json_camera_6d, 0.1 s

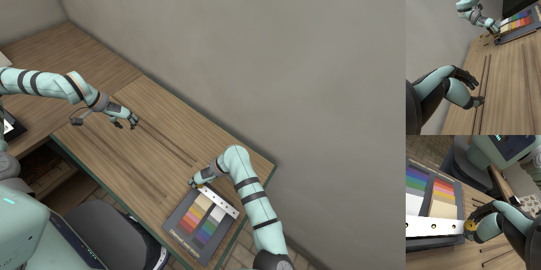R -10 185 684, -11 51 85, -96 16 -22, 19, tips 12 24 104, 20 56 105, 5 55 104. L -276 -32 661, -11 51 85, -99 5 -16, 25, tips 13 -21 104, 20 -58 105, 5 -58 105. Base. Camera 1599, 11 -51 -85
{"right": {"position": [-0.010, 0.185, 0.684], "rotation": [0.249, 0.845, -0.473, -0.962, 0.160, -0.220], "gripper": 0.019, "thumb": [0.012, 0.024, 0.104], "index": [0.020, 0.056, 0.105], "middle": [0.005, 0.055, 0.104]}, "left": {"position": [-0.276, -0.032, 0.661], "rotation": [0.123, 0.857, -0.500, -0.986, 0.048, -0.160], "gripper": 0.025, "thumb": [0.013, -0.021, 0.104], "index": [0.020, -0.058, 0.105], "middle": [0.005, -0.058, 0.105]}, "base": [0.000, 0.000, 0.000]}

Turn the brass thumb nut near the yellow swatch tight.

{"right": {"position": [-0.010, 0.186, 0.684], "rotation": [-0.203, 0.827, -0.525, -0.973, -0.231, 0.012], "gripper": 0.004, "thumb": [0.014, 0.041, 0.099], "index": [0.018, 0.047, 0.102], "middle": [0.004, 0.048, 0.102]}, "left": {"position": [-0.276, -0.031, 0.660], "rotation": [0.123, 0.858, -0.499, -0.986, 0.048, -0.161], "gripper": 0.025, "thumb": [0.013, -0.021, 0.104], "index": [0.020, -0.058, 0.105], "middle": [0.005, -0.058, 0.105]}, "base": [0.000, 0.000, 0.000]}
